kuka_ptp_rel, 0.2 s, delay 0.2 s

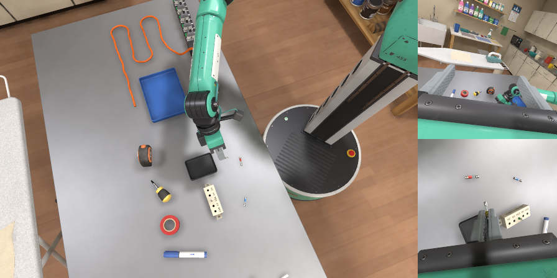R joints 6 61 -26 106 -101 58 -120, 490 -352 908, 21 46 -86, 60 63 49, 5. L joints 63 45 -58 134 41 -34 -131, 509 1 1347, 50 -86 -7, -85 -50 17, 110. Torso joints 793. Camera 698 -255 1702, -28 -19 -94, -53 85 -1

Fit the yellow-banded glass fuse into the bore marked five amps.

R: PTP_REL {A1 0.26, A2 -0.47, A3 -0.46, A4 0.70, A5 -3.94, A6 -3.21, A7 -4.23}
R: GRIP(4.4)
